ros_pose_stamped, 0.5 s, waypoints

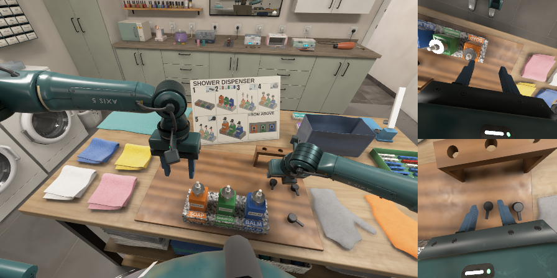R 521 -174 73, 42 4 -90, 9 -100 0, 44. L 387 132 205, -8 1 -100, -3 100 1, 55. Base. Camera 113 12 579, 74 11 -66, 14 -99 0
right_pose: {position: {x: 0.5209, y: -0.1738, z: 0.0726}, orientation: {x: -0.975, y: -0.045, z: -0.218, w: 0.010}}
right_gripper: {position: 0.0443}
left_pose: {position: {x: 0.3875, y: 0.1319, z: 0.2048}, orientation: {x: 0.013, y: -0.999, z: -0.003, w: 0.040}}
left_gripper: {position: 0.0548}
base: {forward: 0.0000, left: 0.0000, turn_left: 0.000}

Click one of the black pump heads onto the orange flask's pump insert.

right_pose: {position: {x: 0.5223, y: -0.1714, z: 0.0679}, orientation: {x: -0.974, y: -0.045, z: -0.220, w: 0.012}}
left_pose: {position: {x: 0.3903, y: 0.1926, z: 0.2221}, orientation: {x: 0.498, y: -0.861, z: 0.042, w: 0.089}}
